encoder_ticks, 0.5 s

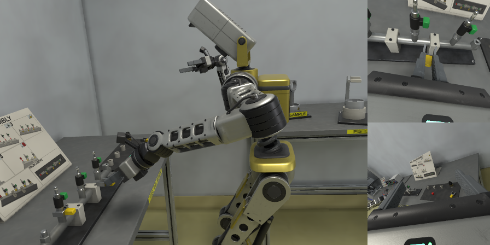R joints 13 41 51 134 -79 82 12, 351 -305 348, 77 63 -7, 58 -74 -34, 110. L joints 80 109 -101 124 -138 21 46, 410 450 92, 83 -1 -56, -1 -100 0, 15. Torso joints 387. Base. Camera -28 1153 472, 26 -93 -27, -96 -25 -7
2193,2514,2624,3571,1147,2976,2190,110,2957,3290,903,3464,479,2288,2575,15,387,0,0,2048

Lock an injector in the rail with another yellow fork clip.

2193,2514,2625,3572,1148,2976,2191,110,3028,3247,856,3413,391,2365,2702,0,387,0,0,2048
